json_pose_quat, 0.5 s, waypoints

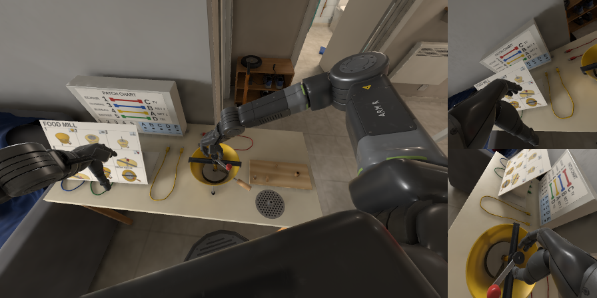R 430 -81 908, -12 -14 -98, 67 72 -18, 42, tips 15 18 124, 24 76 126, 6 76 125, -10 40 66, -21 39 59. L 386 254 1027, 0 0 -100, -100 0 0, 96, tips 15 12 123, 21 -106 124, 4 -106 125, -13 -107 122, -28 -104 102. Base. Head -16 54. Camera 62 -19 1467, 56 -16 -81, -27 -96 0
{"right": {"position": [0.430, -0.081, 0.908], "rotation": [0.029, -0.366, -0.926, 0.085], "gripper": 0.042, "thumb": [0.015, 0.018, 0.124], "index": [0.024, 0.076, 0.126], "middle": [0.006, 0.076, 0.125], "ring": [-0.010, 0.040, 0.066], "little": [-0.021, 0.039, 0.059]}, "left": {"position": [0.386, 0.254, 1.027], "rotation": [0.001, 0.708, -0.706, 0.000], "gripper": 0.096, "thumb": [0.015, 0.012, 0.123], "index": [0.021, -0.106, 0.124], "middle": [0.004, -0.106, 0.125], "ring": [-0.013, -0.107, 0.122], "little": [-0.028, -0.104, 0.102]}, "base": [0.000, 0.000, 0.000], "head": [-0.273, 0.947]}

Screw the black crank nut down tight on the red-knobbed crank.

{"right": {"position": [0.431, -0.080, 0.909], "rotation": [-0.001, 0.005, -0.997, 0.080], "gripper": 0.043, "little": [-0.021, 0.039, 0.060]}, "left": {"position": [0.385, 0.254, 1.028], "rotation": [0.001, 0.708, -0.706, 0.001]}}
